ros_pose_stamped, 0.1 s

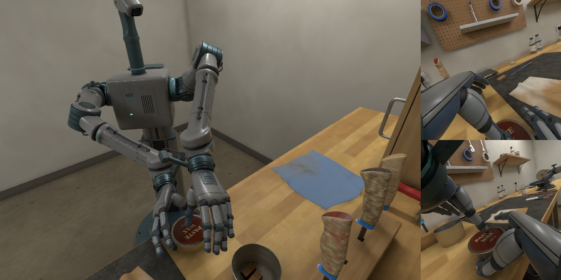R 714 222 24, 54 68 -49, 83 -51 22, 93, tips 15 4 123, 25 122 110, 4 138 106, -13 92 119, -26 88 104. L 772 249 80, 49 -20 -85, -83 -41 -38, 93, tips 15 14 120, 21 -108 117, 4 -109 121, -13 -109 117, -28 -105 96. Camera 1078 280 489, -86 2 -51, 5 100 -5
right_pose: {position: {x: 0.7144, y: 0.2222, z: 0.0243}, orientation: {x: -0.725, y: -0.470, z: -0.477, w: 0.159}}
right_gripper: {position: 0.0931}
right_thumb: {thumb_x: 0.0149, thumb_y: 0.0040, thumb_z: 0.1231}
right_index: {index_x: 0.0251, index_y: 0.1217, index_z: 0.1095}
right_middle: {middle_x: 0.0045, middle_y: 0.1384, middle_z: 0.1058}
right_ring: {ring_x: -0.0127, ring_y: 0.0918, ring_z: 0.1194}
right_little: {little_x: -0.0259, little_y: 0.0882, little_z: 0.1045}
left_pose: {position: {x: 0.7724, y: 0.2491, z: 0.0800}, orientation: {x: -0.796, y: 0.539, z: -0.269, w: 0.054}}
left_gripper: {position: 0.0931}
left_thumb: {thumb_x: 0.0153, thumb_y: 0.0139, thumb_z: 0.1202}
left_index: {index_x: 0.0213, index_y: -0.1076, index_z: 0.1168}
left_middle: {middle_x: 0.0037, middle_y: -0.1093, middle_z: 0.1210}
left_ring: {ring_x: -0.0127, ring_y: -0.1093, ring_z: 0.1174}
left_little: {little_x: -0.0283, little_y: -0.1053, little_z: 0.0960}

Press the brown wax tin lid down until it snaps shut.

right_pose: {position: {x: 0.7148, y: 0.2222, z: 0.0236}, orientation: {x: -0.725, y: -0.469, z: -0.477, w: 0.163}}
right_thumb: {thumb_x: 0.0140, thumb_y: 0.0146, thumb_z: 0.1231}
right_index: {index_x: 0.0252, index_y: 0.1218, index_z: 0.1094}
right_middle: {middle_x: 0.0044, middle_y: 0.1386, middle_z: 0.1056}
right_ring: {ring_x: -0.0122, ring_y: 0.0824, ring_z: 0.1192}
right_little: {little_x: -0.0287, little_y: 0.0870, little_z: 0.1049}
left_pose: {position: {x: 0.7733, y: 0.2492, z: 0.0784}, orientation: {x: -0.796, y: 0.539, z: -0.270, w: 0.054}}
left_thumb: {thumb_x: 0.0147, thumb_y: 0.0137, thumb_z: 0.1203}
left_index: {index_x: 0.0213, index_y: -0.1085, index_z: 0.1167}
left_middle: {middle_x: 0.0037, middle_y: -0.1097, middle_z: 0.1212}
left_ring: {ring_x: -0.0122, ring_y: -0.1084, ring_z: 0.1173}
left_little: {little_x: -0.0284, little_y: -0.1049, little_z: 0.0965}
